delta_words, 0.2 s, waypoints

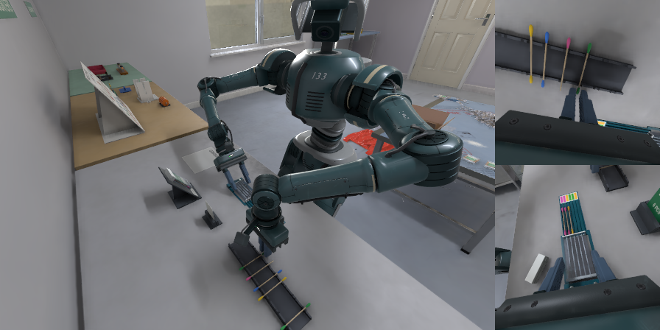R -44 527 618, 39 73 -56, -82 0 -57, 51. L 28 531 349, 0 100 0, -56 0 83, 9. Base. Camera 558, -2 58 81, 100 4 0

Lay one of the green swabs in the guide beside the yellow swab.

R left 7 up 7 away 10 tipaway 1 tipleft 1 close 8 L up 1 away 2 close 3 B500500500
